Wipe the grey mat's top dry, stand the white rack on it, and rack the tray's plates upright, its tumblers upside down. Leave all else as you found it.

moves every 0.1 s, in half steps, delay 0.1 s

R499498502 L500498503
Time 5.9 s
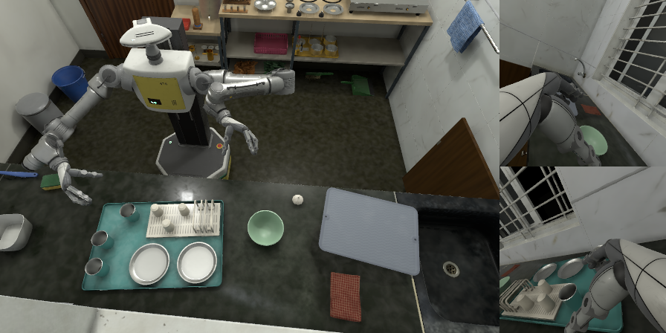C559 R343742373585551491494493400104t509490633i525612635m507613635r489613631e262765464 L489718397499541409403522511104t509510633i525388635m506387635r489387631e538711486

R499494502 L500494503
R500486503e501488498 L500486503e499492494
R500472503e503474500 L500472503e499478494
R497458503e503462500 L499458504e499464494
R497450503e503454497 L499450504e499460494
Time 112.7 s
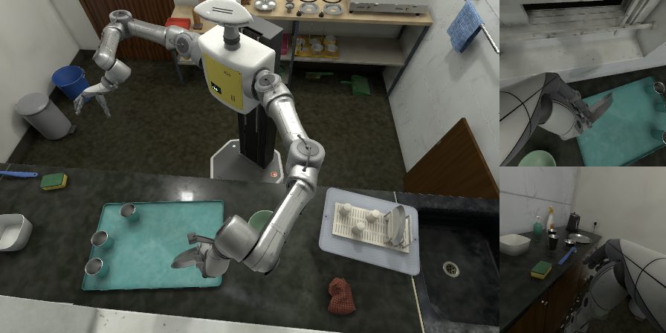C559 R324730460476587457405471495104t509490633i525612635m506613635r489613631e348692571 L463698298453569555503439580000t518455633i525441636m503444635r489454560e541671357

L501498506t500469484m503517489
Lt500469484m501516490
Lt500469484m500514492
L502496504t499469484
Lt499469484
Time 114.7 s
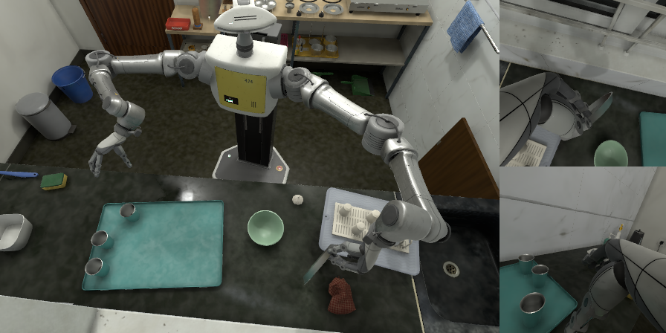C559 R369730382497587451416471454104t509490633i525612635m506613635r489613631e343694491 L564698296434569529469439573000t518455633i525442635m507444635r489454560e609671382

Lt497468484 B505516582
Lt497468484m499514492 B504515579
Lt496468484m503517490 B504515574
Lt496469483m502516490 B504514567
Lt496469484m499513493 B504512561
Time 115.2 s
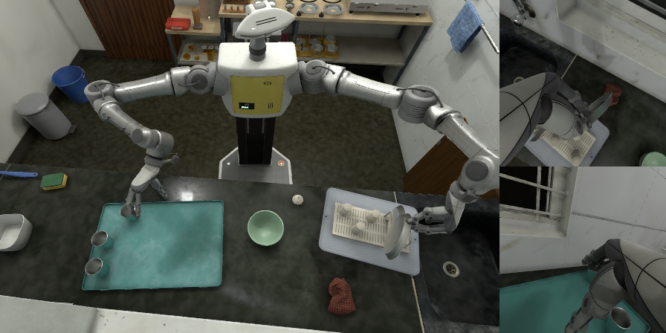C559 R414730345511587452433471432104t509490633i525612635m506613635r489613631e358692444 L626698319429569509449440561000t518455633i525441635m506444634r489454560e645671415

Lt496468484 B503510553
Lt495469484m501515491 B503509544
Lt495468484m503517489 B502507534
Lt495468484m502516490 B501505524
Lt495468484m501514492 B500503513
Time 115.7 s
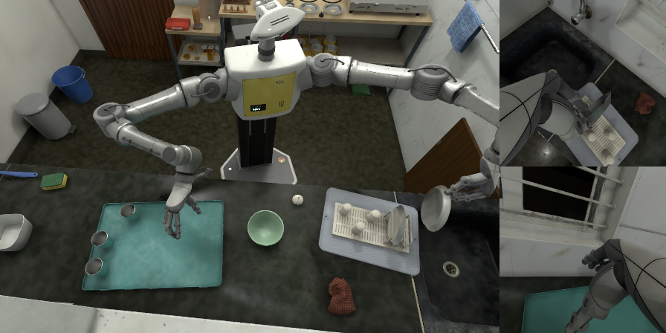C559 R447730329519587454446470421104t509490633i525612635m506613635r489613631e374692416 L660697341428569496439440551000t518456633i525441635m505445634r489454560e662671438

Lt494468484m499511494
Lt494468484
Lt494468484m500514492
Lt494469483m500513492
Lt494469484m499511494
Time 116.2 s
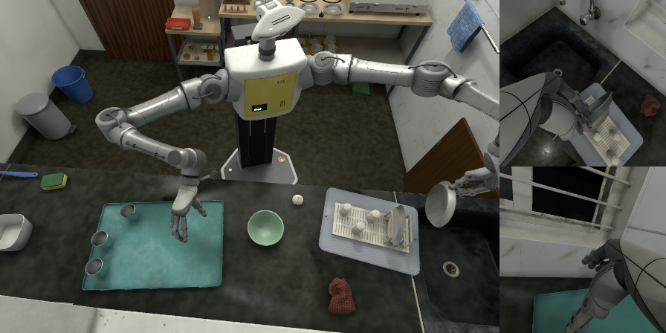C559 R451730327521587455448471420104t509490633i525612635m506613635r489613631e377693412 L664697344428569495438440550000t518456633i525442635m507444634r489454560e663671441

Lt494468484m497508496
Lt494468484
Lt494468484m497509495
Lt493469484m497512494
Lt493469484m498512493
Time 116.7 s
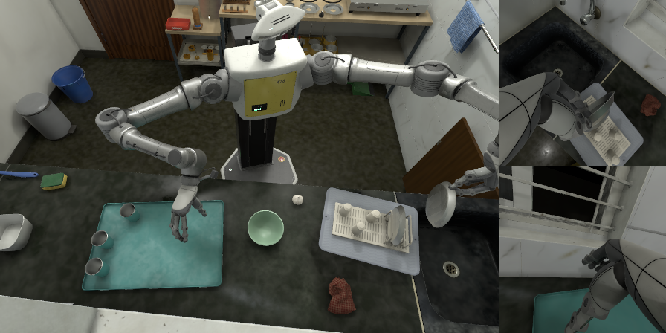C559 R451730327521587455448471420104t509490633i525612635m506613635r489613631e377693412 L664697344428569495438440550000t518456633i525442635m508443635r489454560e663671441

L500502503t493469484m499513492
L497520500497500500500t493469484m499513492
L491542495t493469484m497510495
L485568490496500502500t493469484
L479584488493500502500t493469484m498511494
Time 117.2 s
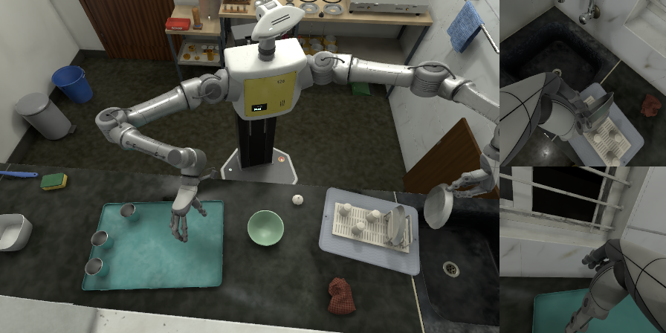C559 R451730328521587455448471420104t509490633i525612635m506613635r489613631e377693412 L663702343428570494438440551000t518456633i525442635m508443634r489454560e664673442

L479592488490500502500t493469484m498513493
L482588490t493469484m498512493
L491582495t493469484m497512494
L500574500t493469484
L506566502t493469484m498512493
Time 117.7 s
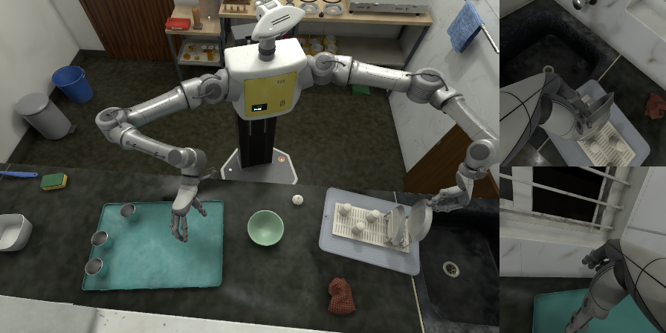C559 R451730328521587455448471420104t509490633i525612635m506613635r489613631e377693412 L658724340428568491439442553000t518456633i525442635m508443635r489454560e667683444

L509562502t492469484m499514492
L506556502t492469484
L503550503t492469484m498512494
L500544503t492469484m497510495
L502536501t492469484
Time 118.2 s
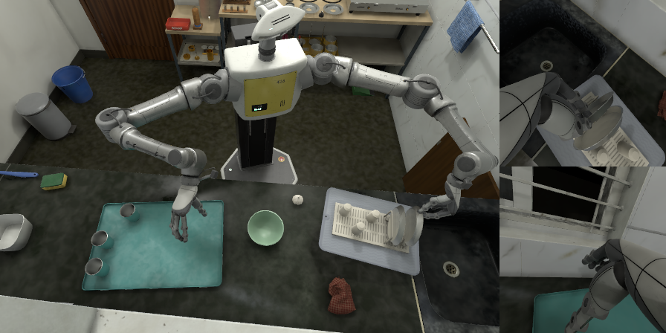C559 R451730327521587455448471420104t509490633i525612635m506613635r489613631e377693412 L659740340427568491439442553000t518456633i525442635m509444635r489454560e667691445

L503522503t492469484m497512493
L503508503t492469484i496519490m498513492
Lt492469484i496518491m499514492
Lt493469484m500515491
Lt493468483i493515492m499513492
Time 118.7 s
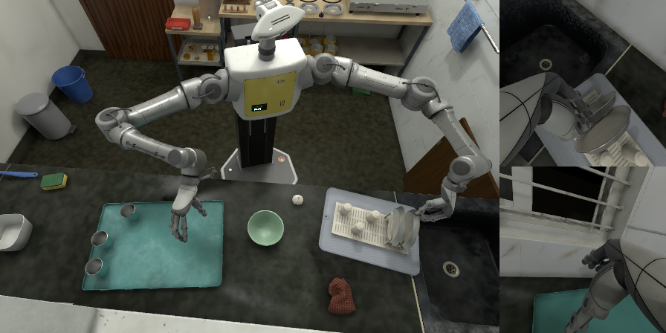C559 R451730328521587455448471420104t509490633i525612635m506613635r489613631e377693412 L659745340428568491439442553000t517456633i528444635m506443635r489454560e667693445

Lt493467483i492512494m497513492
Lt493467483i493514493m500516490
Lt493469484i495517492m500517490
Lt497475489i495513494m501515491
Lt497490496i497505498m499506497
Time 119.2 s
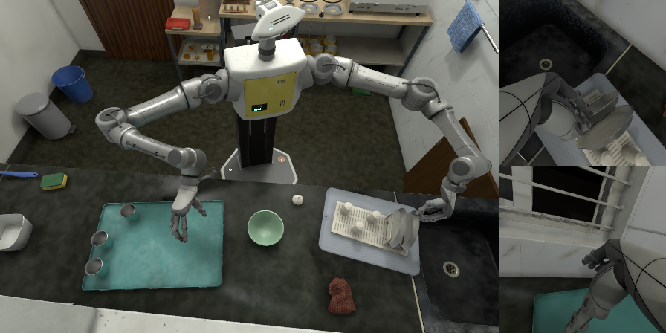C559 R451730327521587455448471420104t509490633i525612635m506613635r489613631e377693412 L659745340428568491439442553000t518456633i528444635m507442635r489454560e667693445

Lt500500499i500499500m499500500
Lt500500499m501499500
Li500499500m500499500
Lt500499500i500499500m500499500
Lt500502500i500497500m500497500
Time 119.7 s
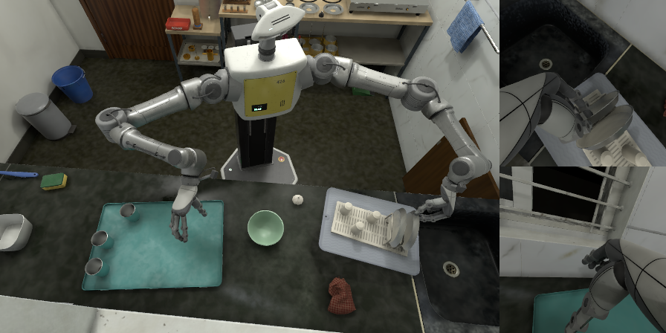C559 R451730328521587455448471420104t509490633i525612635m506613635r489613631e377693412 L659745340428568491439442553001t517459633i527442635m504440635r489454560e667693445

Lt499506501i500492500m500493500r500501503
Lt499508501i500492500m501492500r500502506
Li499494501m502494500r500503507
Lm502498500r500502507
Lr500501505
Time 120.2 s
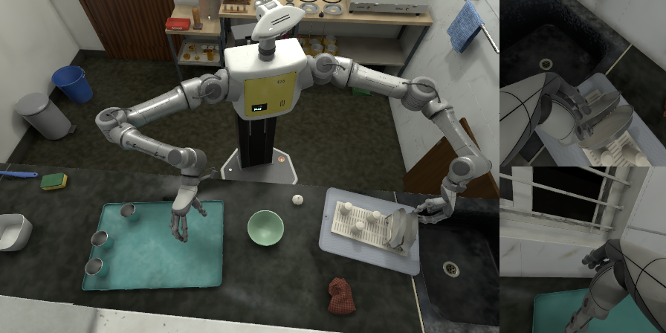C559 R451730328521587455448471420104t509490633i525612635m506613635r489613631e377693412 L659745340428568491439442553018t516466634i526433635m506432635r489457567e667693445

L503498503
L513486503r500500502
L525468505
L529444506
L519426505
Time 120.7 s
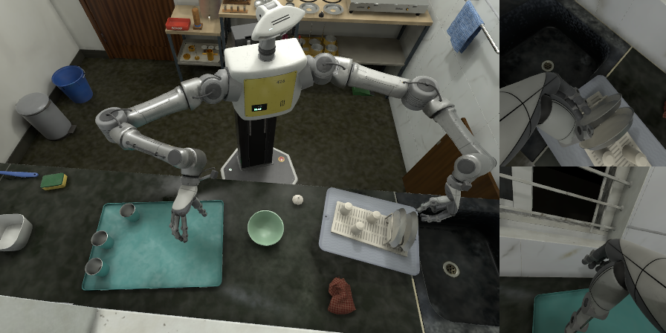C559 R451730327521587455448471420104t509490633i525612635m506613635r489613631e377693412 L662741340428568491439442553018t516467634i526432636m506432635r489457571e667692444

L490430500509494505500
L455446495521486509500
L434470490528482513500
L428488490528480513500
L425500491530480514500e476484457
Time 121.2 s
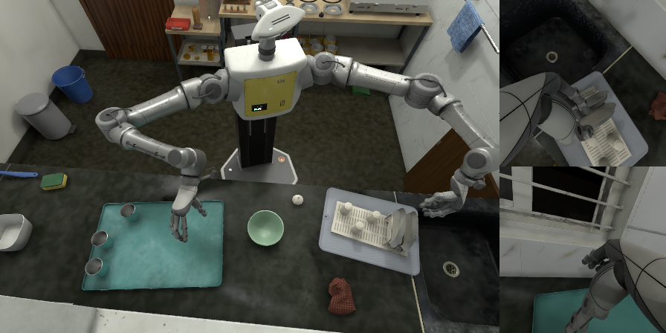C559 R451730327521587455448471420104t509490633i525612635m506613635r489613631e377693412 L653727339424564493438431538018t516467634i526432636m506432635r489457571e665685440

L427500492531480512500e472486452
L427498492531480512500
L427498492530480514500
L427502492530482514500
L427502492530482514500
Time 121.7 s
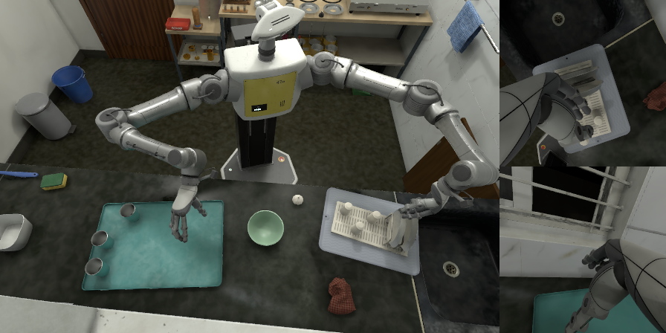C559 R451730327521587455448471420104t509490633i525612635m506613635r489613631e377693412 L633727336418556494443418506018t516467634i526432636m506432635r489457571e658683429

L427500492530480514500
L427498492530480514500
L425500491530480514500
L427502492530480514500
L427500492531480515500
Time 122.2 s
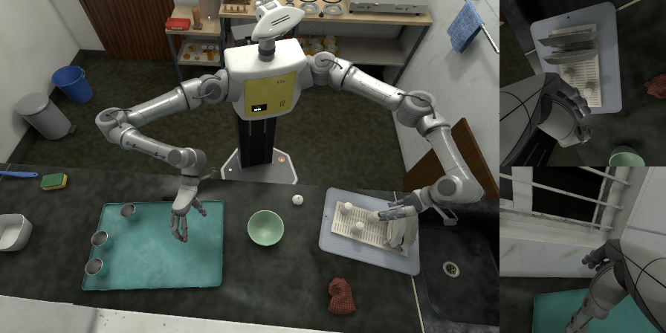C559 R451730328521587455448471420104t509490633i525612635m506613635r489613631e377693412 L613727332412548493456414473018t516467634i526432636m506432635r489457571e650685417

L427500492531480515500
L425500493530480514500
L425500493530480514500
L427500495530480514500
L427500495530480514500
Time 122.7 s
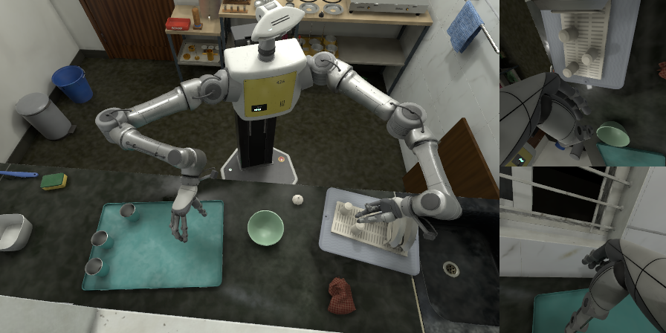C559 R451730328521587455448471420104t509490633i525612635m506613635r489613631e377693412 L594726329409539488474422444018t516467634i526432636m506432635r489457571e641689408

L427500492529480516500
L427498492529480516500
L425498493530480514500
L425498493530480514500
L427500495529480516500
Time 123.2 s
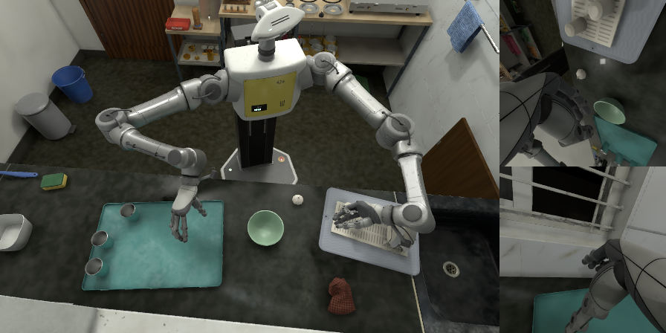C559 R451730327521587455448471420104t509490633i525612635m506613635r489613631e377693412 L574726326407532481495438422018t516467634i526432636m506432635r489457571e632696401

L431500496527482514500
L444500496522484510500e474514487
L456498497516488508500
L477498499509492505500
hold
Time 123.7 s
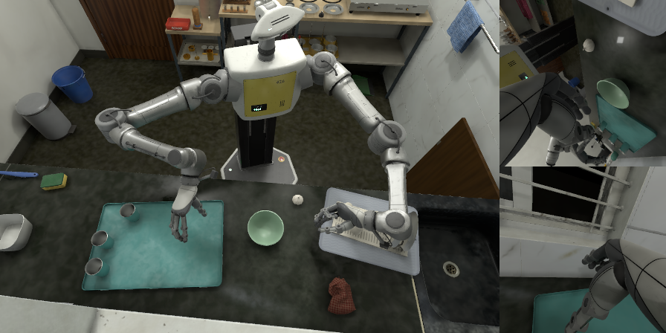C559 R451730327521587455448471420104t509490633i525612635m506613635r489613631e377693412 L558726324408528474512456411018t516467634i526432636m506432635r489457571e625701398

L502498504
hold
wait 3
L503500503
L506500502
hold
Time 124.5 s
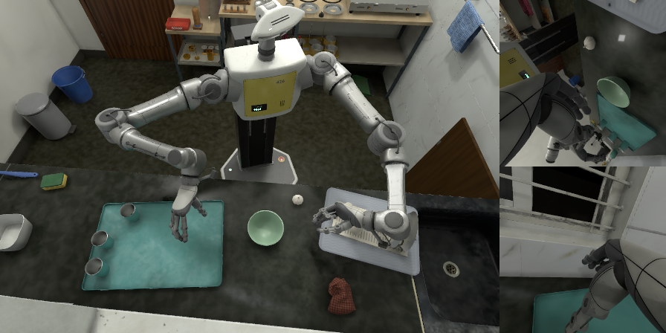C559 R451730327521587455448471420104t509490633i525612635m506613635r489613631e377693412 L558726324408527473513456411018t516467634i526432636m506432635r489457571e625701398

hold
hold
B498498499
B490493495
B477484488
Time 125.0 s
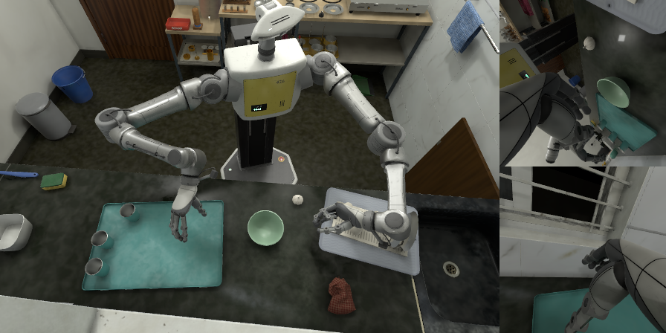C559 R450730328520587455448471420104t509490633i525612635m507613635r489613631e377693412 L558726324408527473513456411018t516467634i526432636m506432635r489457571e625701398

B465476482
B456469478
B452467475
B451466473
B454467474
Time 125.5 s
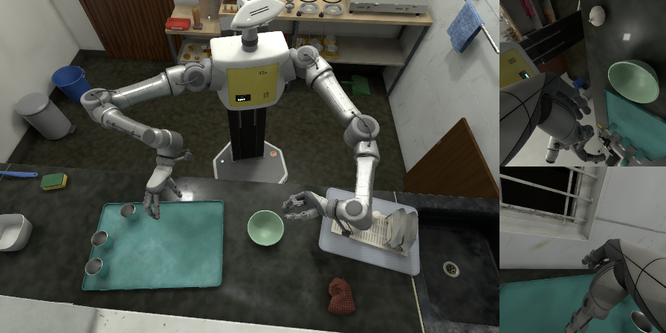C559 R421730350517587453442471424104t509490633i525612635m506613635r489613631e356692437 L528726339406527480506456410018t516467634i526432636m506432635r489457571e604701406

B460471478
B469477483
B480486489
hold
L507502498
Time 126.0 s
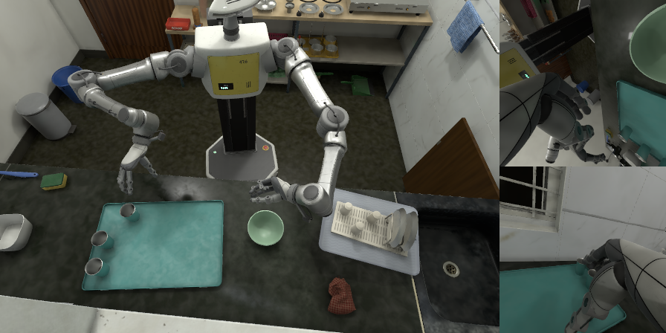C559 R397730371514587452437471428104t509490633i525612635m506613635r489613631e336693464 L503726353405528486501456410018t516467634i526432636m506432635r489457571e580701416

hold
hold
hold
hold
hold
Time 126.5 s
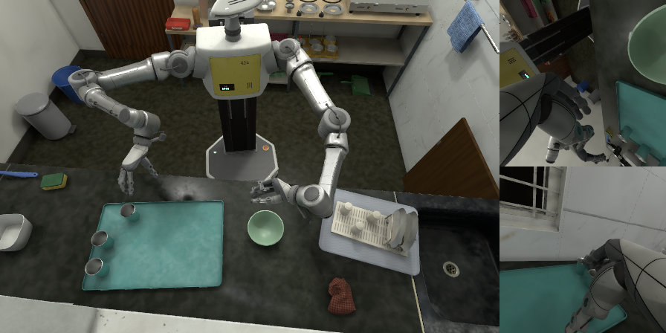C559 R397730370514587452437471428104t509490633i525612635m506613635r489613631e336692465 L503726352405527486501456410018t516467634i526432636m506432635r489457571e580701416

hold
hold
hold
hold
hold
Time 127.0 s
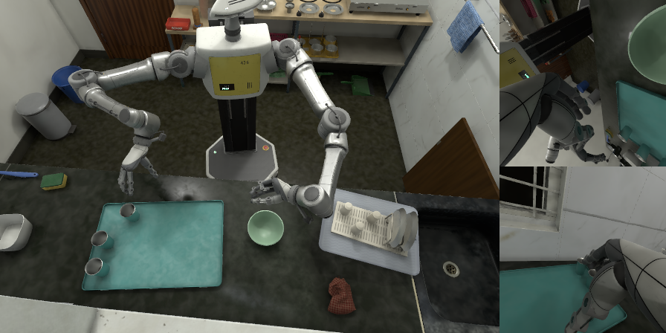C559 R398730370514587452437471428104t509490633i525612635m506613635r489613631e336692465 L504726352405527486501456410018t516467634i526432636m506432635r489457571e580701416

Rr499486501
Rr499458493
Ri501500500r500436464
Rr501450446
Rr502476455
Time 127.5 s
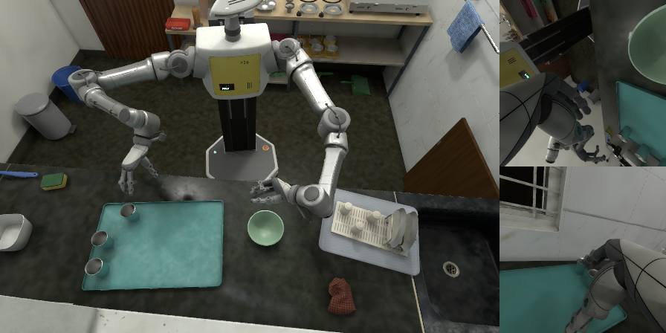C559 R398730370514587452437471428104t509490633i525612635m506613635r488554609e336692465 L504726352405527486501456410018t516467634i526432636m506432635r489457571e580701416

hold
Rr501499493
Rt500503501i500499500m500499500r500500494
R494506501500504500500t501506501i500495501m500496500
R483520499503510500500t501509500i500492500m500492500
